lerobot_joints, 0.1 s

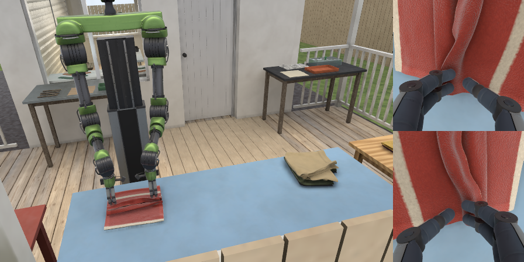R joints -13 7 71 5 -101 13, 475 -126 851, 27 0 -96, 96 0 27, 10, tips 0 -14 145, 12 13 147, -12 13 147. L joints -18 9 69 8 -100 18, 478 92 852, 27 0 -96, -96 -1 -27, 11, tips 0 15 145, 12 -13 147, -12 -13 147. Torso joints 820. Base. Camera 1739 72 1857, -87 19 -45, 23 97 -4
{"right_j1.pos": -13.4, "right_j2.pos": 7.1, "right_j3.pos": 70.8, "right_j4.pos": 5.5, "right_j5.pos": -101.2, "right_j6.pos": 13.0, "right_grip.pos": 8, "right_thumb_x.pos": 0.0, "right_thumb_y.pos": -14.2, "right_thumb_z.pos": 145.5, "right_index_x.pos": 11.5, "right_index_y.pos": 13.0, "right_index_z.pos": 146.6, "right_middle_x.pos": -11.5, "right_middle_y.pos": 12.7, "right_middle_z.pos": 146.8, "left_j1.pos": -17.6, "left_j2.pos": 9.0, "left_j3.pos": 68.6, "left_j4.pos": 7.5, "left_j5.pos": -100.4, "left_j6.pos": 17.6, "left_grip.pos": 8, "left_thumb_x.pos": 0.0, "left_thumb_y.pos": 14.7, "left_thumb_z.pos": 145.2, "left_index_x.pos": 11.5, "left_index_y.pos": -13.0, "left_index_z.pos": 146.6, "left_middle_x.pos": -11.5, "left_middle_y.pos": -13.3, "left_middle_z.pos": 146.6, "t1.pos": 820.0, "forward.pos": 0.0, "left.pos": 0.0, "turn_left.pos": 0.0}

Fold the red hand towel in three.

{"right_j1.pos": -13.6, "right_j2.pos": 6.7, "right_j3.pos": 71.4, "right_j4.pos": 5.7, "right_j5.pos": -101.9, "right_j6.pos": 13.3, "right_grip.pos": 8, "right_thumb_x.pos": 0.0, "right_thumb_y.pos": -14.2, "right_thumb_z.pos": 145.6, "right_index_x.pos": 11.5, "right_index_y.pos": 13.1, "right_index_z.pos": 146.6, "right_middle_x.pos": -11.5, "right_middle_y.pos": 12.8, "right_middle_z.pos": 146.9, "left_j1.pos": -17.8, "left_j2.pos": 8.6, "left_j3.pos": 68.9, "left_j4.pos": 7.8, "left_j5.pos": -100.9, "left_j6.pos": 17.9, "left_grip.pos": 8, "left_thumb_x.pos": 0.0, "left_thumb_y.pos": 14.6, "left_thumb_z.pos": 145.2, "left_index_x.pos": 11.5, "left_index_y.pos": -13.0, "left_index_z.pos": 146.1, "left_middle_x.pos": -11.5, "left_middle_y.pos": -13.3, "left_middle_z.pos": 146.1, "t1.pos": 820.0, "forward.pos": -0.1, "left.pos": -0.1, "turn_left.pos": 0.0}
